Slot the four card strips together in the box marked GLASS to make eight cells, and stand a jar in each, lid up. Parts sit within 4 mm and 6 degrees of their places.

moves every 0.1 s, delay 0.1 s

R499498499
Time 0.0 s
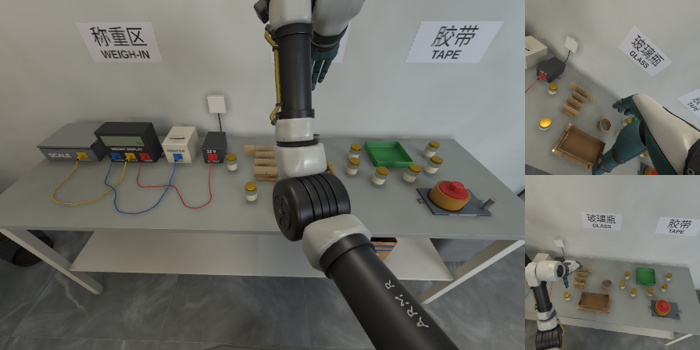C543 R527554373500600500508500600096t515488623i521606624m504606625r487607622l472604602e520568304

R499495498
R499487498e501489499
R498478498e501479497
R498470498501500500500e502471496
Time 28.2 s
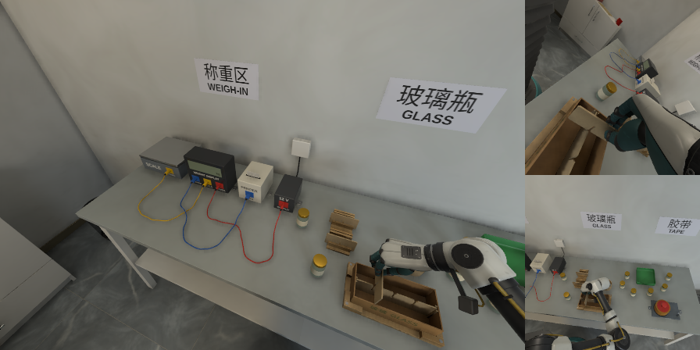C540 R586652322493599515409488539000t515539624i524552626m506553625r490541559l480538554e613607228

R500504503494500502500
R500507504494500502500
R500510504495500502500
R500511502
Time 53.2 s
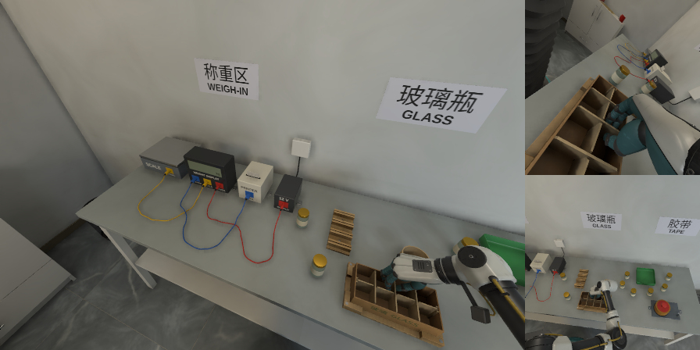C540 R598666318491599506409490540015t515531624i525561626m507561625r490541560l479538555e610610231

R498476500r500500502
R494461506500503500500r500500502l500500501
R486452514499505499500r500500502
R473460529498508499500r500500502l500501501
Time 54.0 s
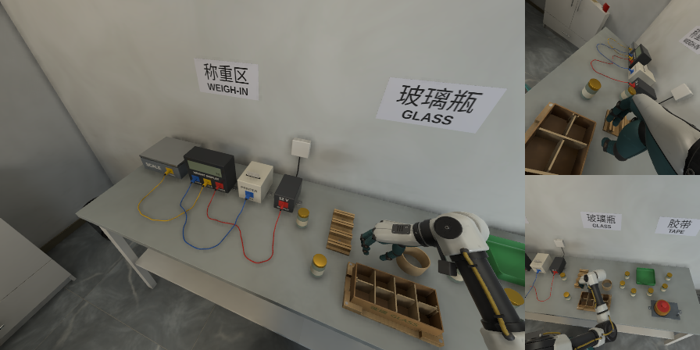C540 R583648335494600504416493554028t515526624i524569626m507569625r490541565l479539558e602617243

R453499551498511498500i500499500
R453498551498511498500r500500501
R453498551499511498500
R454499551499511497500
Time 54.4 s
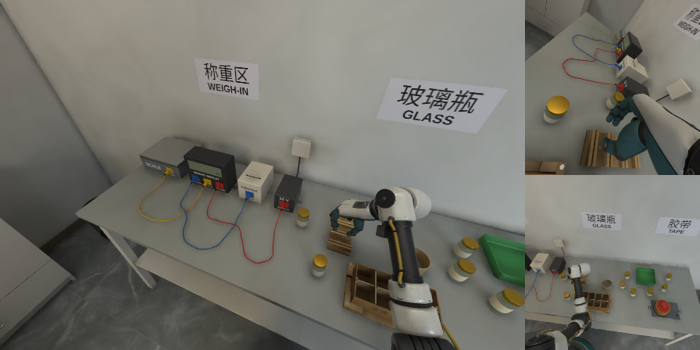C540 R565647356496600502425496566028t515526624i524568626m507569625r490540566l479539559e572627266

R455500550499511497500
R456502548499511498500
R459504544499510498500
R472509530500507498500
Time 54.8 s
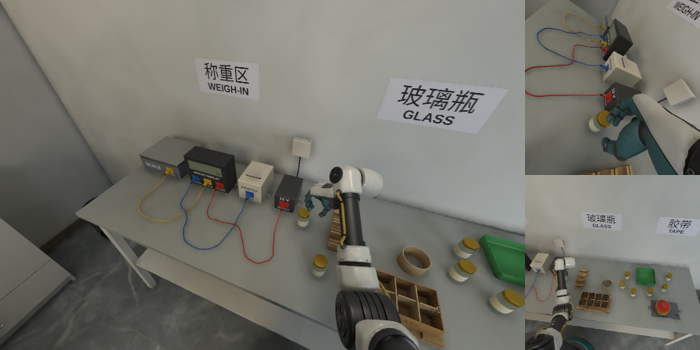C540 R546648378499600499437500577028t515526624i524568626m507569625r490540566l479539559e547617286

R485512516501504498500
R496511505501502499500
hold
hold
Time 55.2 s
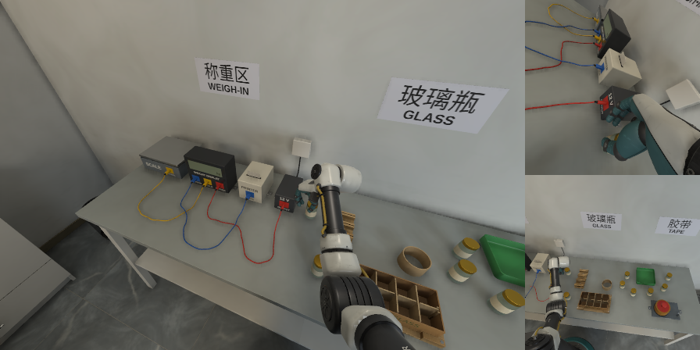C540 R542651382500600500440500580028t515526624i524568626m507569625r490540566l479539559e543615288

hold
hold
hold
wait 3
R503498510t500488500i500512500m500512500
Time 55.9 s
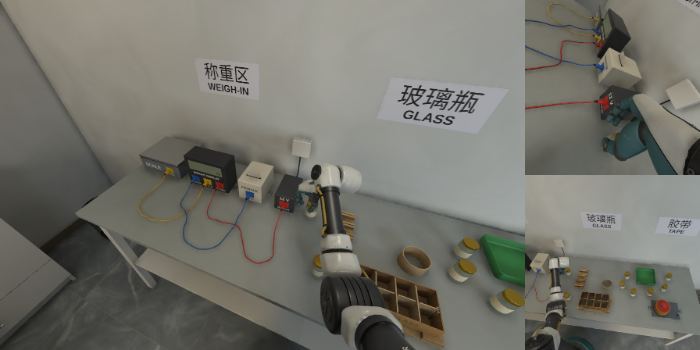C540 R542652382500600500440500580028t515526624i524568626m507569625r490540566l479539559e543615288

R507498521t500483500i500517500m500516500
R510497527
R509498524
R506498515
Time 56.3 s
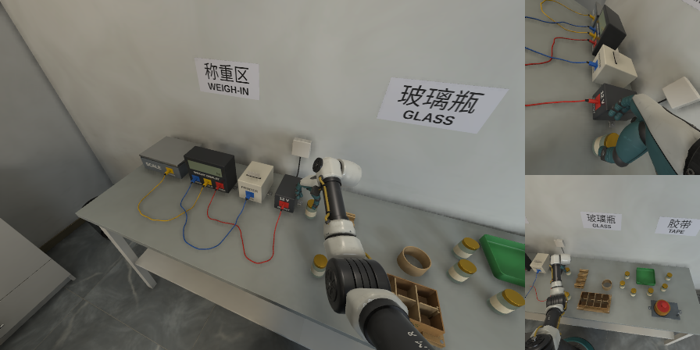C540 R546652391500600500439500580060t515509624i524584626m507584625r490540566l479539559e547606296

hold
hold
hold
hold
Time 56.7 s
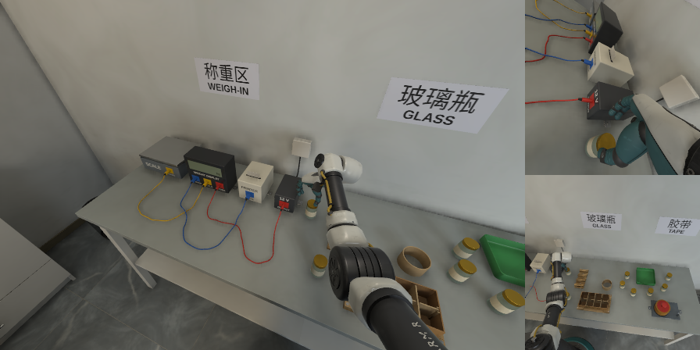C540 R546652393500600500440500580061t515508624i524585626m507585625r490540566l479539559e547604297

hold
R504501500
R510504501
R515511501
R515517500
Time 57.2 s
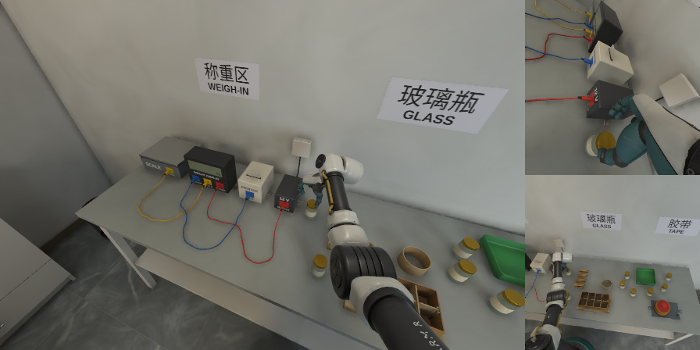C540 R548653393500600500439500580061t515508624i524585626m507585625r490540566l479539559e549603298

R509517499
R503513499
hold
R499501499
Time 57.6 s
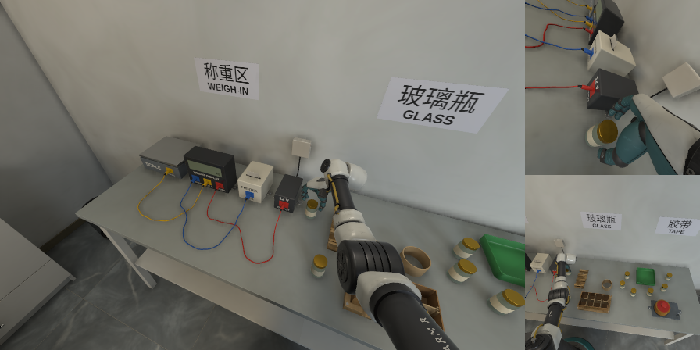C540 R552660393500600500440500580061t515508624i524585626m507585625r490540566l479539559e551601299

R499498499
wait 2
Rt500506500i500496500m500495500
R499497499
Rt500506500i500496500m500495500
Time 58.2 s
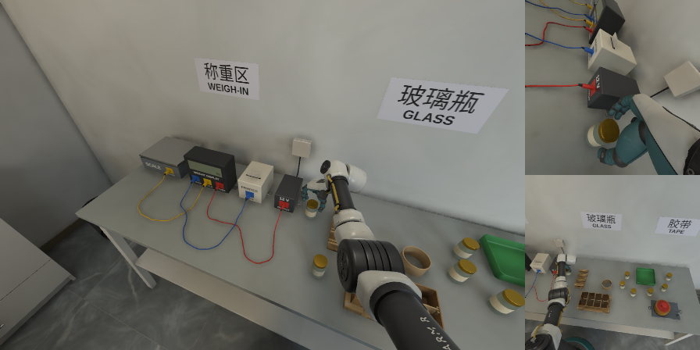C540 R552660393500600500440500580059t515510624i524584626m507584625r490540566l479539559e551601299

R499498499t500504500i500495500m500495500
Rt500504500i500495500m500495500
Rt500504500i500495500m500495500
Rt500504500i500495500m500495500
